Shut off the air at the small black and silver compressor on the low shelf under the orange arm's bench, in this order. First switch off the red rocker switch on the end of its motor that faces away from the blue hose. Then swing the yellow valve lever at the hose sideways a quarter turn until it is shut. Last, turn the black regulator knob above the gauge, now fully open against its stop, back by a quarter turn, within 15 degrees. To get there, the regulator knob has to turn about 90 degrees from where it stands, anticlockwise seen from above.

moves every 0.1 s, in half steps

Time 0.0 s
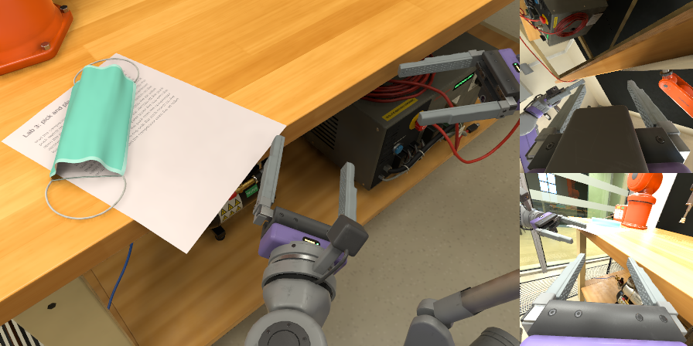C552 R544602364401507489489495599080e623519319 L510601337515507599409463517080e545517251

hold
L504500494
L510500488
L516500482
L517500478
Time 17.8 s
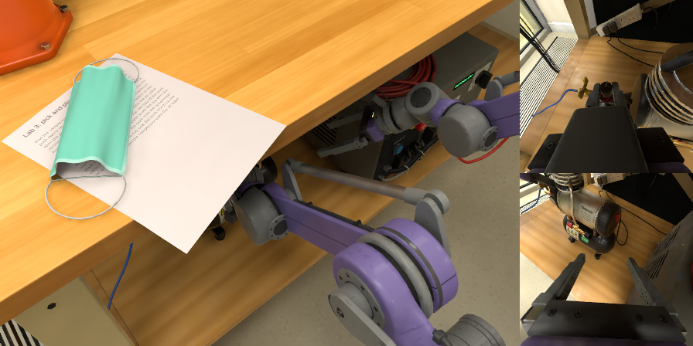C552 R528690424427564525532500595080e605579345 L442699399434561544556500583021e527605299

hold
hold
hold
L502502502500500500514
L502502502500500500512
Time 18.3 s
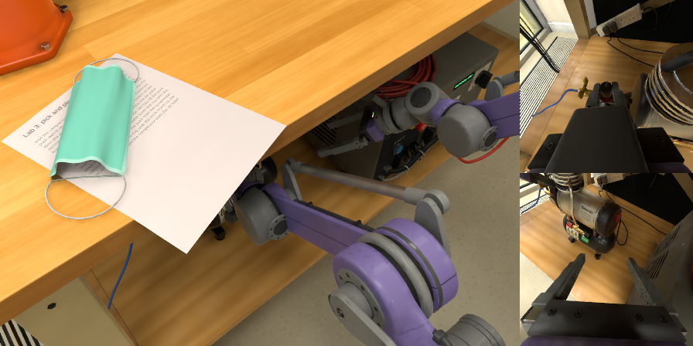C552 R528690424427564525532500595080e605579345 L442699399434561544556500583021e527605299

hold
hold
L502498498
L512490490500506500500
L526482481498510498505
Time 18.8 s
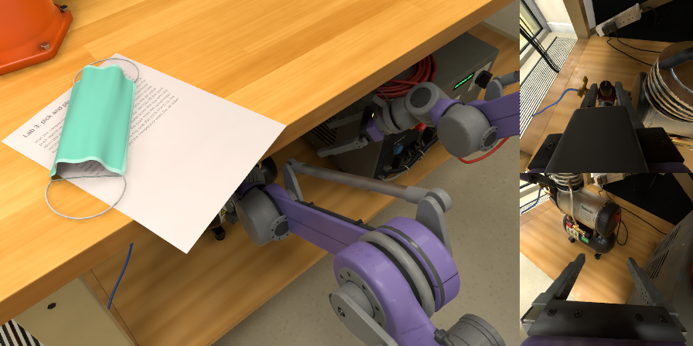C552 R528690424427564525532500595080e605579345 L443698399435561545557500582033e528603298

L539474467496514496500
L553472453494518494531
L557474441492516490500
L557480439490514486523
L549486447490512486500
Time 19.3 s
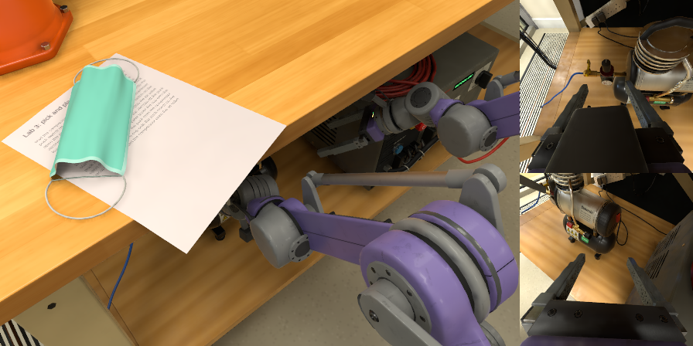C552 R528690424427564525532500595080e605579345 L457691385447569549568500573075e531583289

L539490457492510490505
L529492469492506494500
L520494482494504496500
L510498492498502496500
hold
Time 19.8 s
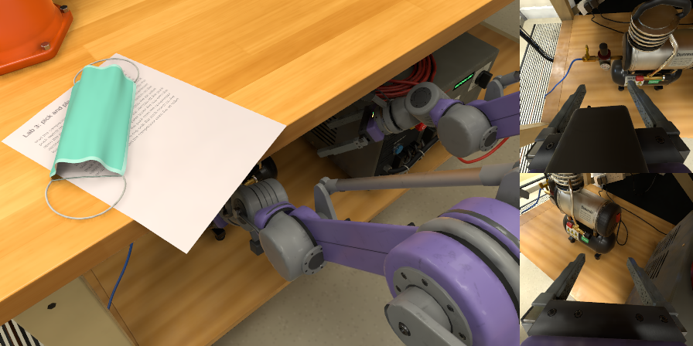C552 R528690424427564525532500595080e605579345 L464689378453574548572501569080e534576285

hold
hold
hold
hold
hold
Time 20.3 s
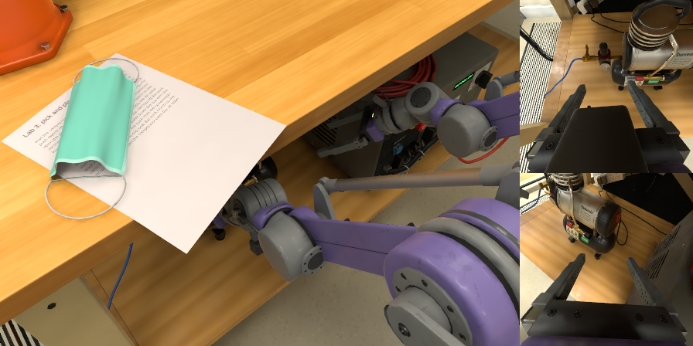C552 R528690424427564525532500595080e605579345 L464689378454574548572500569080e533576285

hold
hold
hold
hold
hold
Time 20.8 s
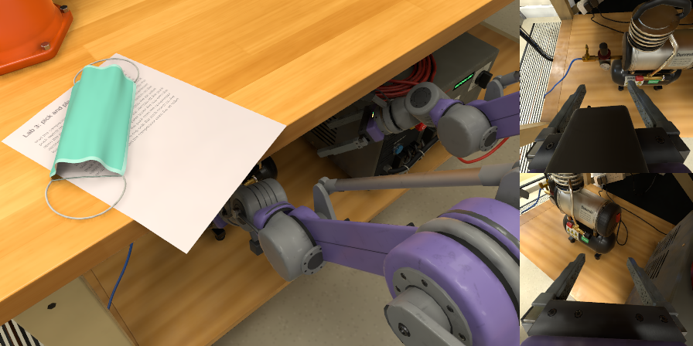C552 R528690424427564525532500595080e605579345 L464689378454574548572500569080e533576285

hold
hold
hold
hold
hold
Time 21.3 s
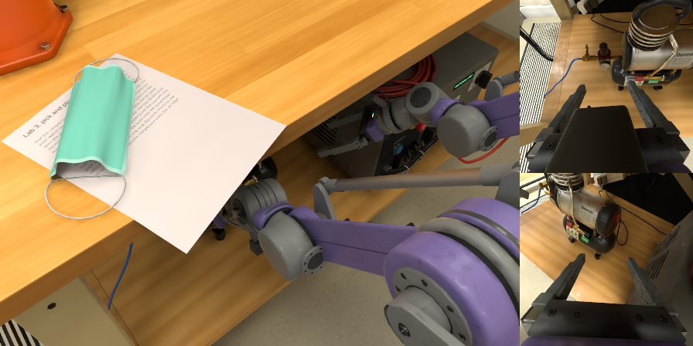C552 R528690424427564525532500595080e605579345 L464689378454574548572500569080e533576285

hold
hold
hold
hold
hold
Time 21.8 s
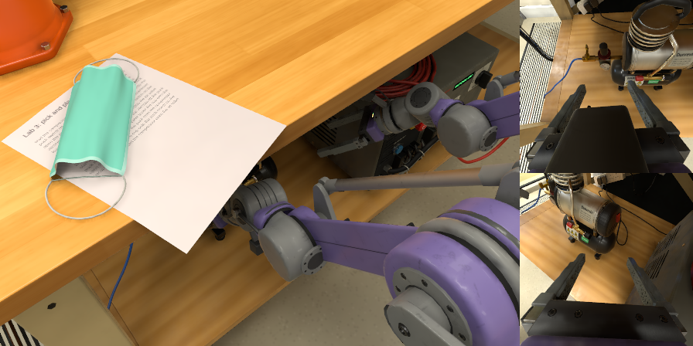C552 R528690424427564525532500595080e605579345 L464689378454574548572500569080e533576285

hold
hold
hold
hold
hold
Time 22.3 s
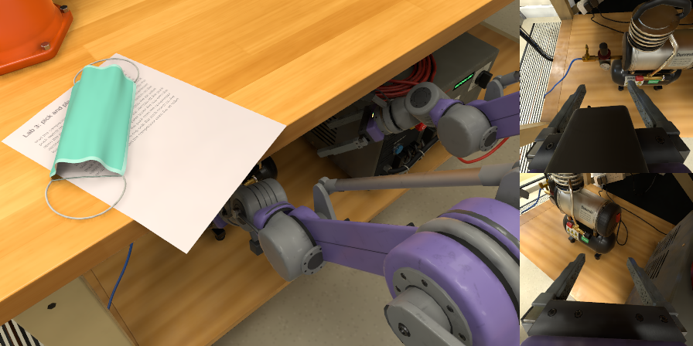C552 R528690424427564525532500595080e605579345 L464689378454574548572500569080e533576285

done
